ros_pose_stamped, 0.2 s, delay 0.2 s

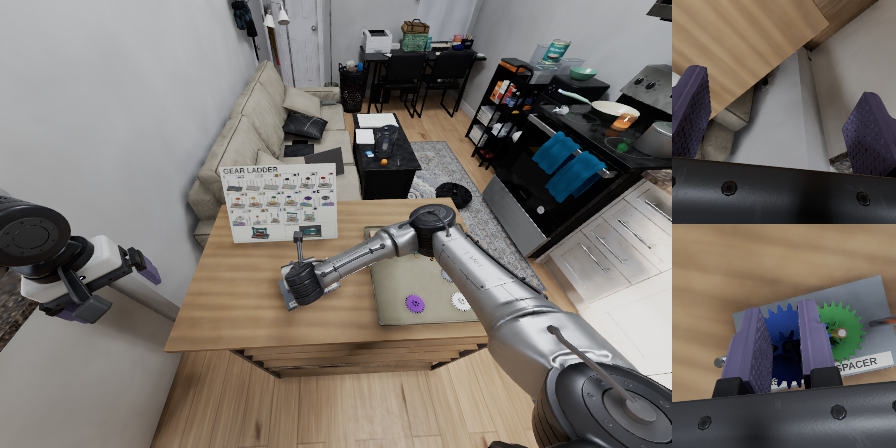R 553 -180 147, 67 -23 -71, -33 -94 0, 21. L 585 137 376, 0 0 -100, 0 100 0, 94. Base. Head -40 50. Camera 219 -49 751, 49 -41 -77, -64 -77 0
right_pose: {position: {x: 0.5530, y: -0.1802, z: 0.1473}, orientation: {x: 0.911, y: -0.154, z: 0.377, w: 0.065}}
right_gripper: {position: 0.0215}
left_pose: {position: {x: 0.5850, y: 0.1368, z: 0.3756}, orientation: {x: 0.000, y: -1.000, z: 0.000, w: 0.000}}
left_gripper: {position: 0.0940}
base: {forward: 0.0000, left: 0.0000, turn_left: 0.000}
head: {pan: -0.697, tilt: 0.872}

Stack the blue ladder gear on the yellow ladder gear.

right_pose: {position: {x: 0.5526, y: -0.1796, z: 0.1237}, orientation: {x: 0.911, y: -0.154, z: 0.377, w: 0.065}}
right_gripper: {position: 0.0005}
head: {pan: -0.696, tilt: 0.872}
